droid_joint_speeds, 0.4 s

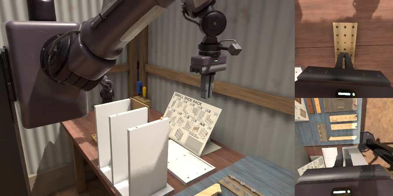R joints 150 46 -137 110 -79 35 -131, 449 -272 512, 1 -1 -100, -100 -3 -1, 7. L joints 75 59 -121 64 -47 10 94, 454 500 106, 0 0 -100, 13 99 0, 6. Torso joints 872. Base. Camera -72 -705 711, 54 78 -31, 82 -57 1

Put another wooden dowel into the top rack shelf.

[0.00, 0.00, 0.00, 0.00, 0.00, 0.00, 0.00, 0.92, 0.78, 0.43, -0.09, 0.92, -0.57, -0.30, -0.73, 1.00, 0.000, 0.000, 0.000, 0.000]
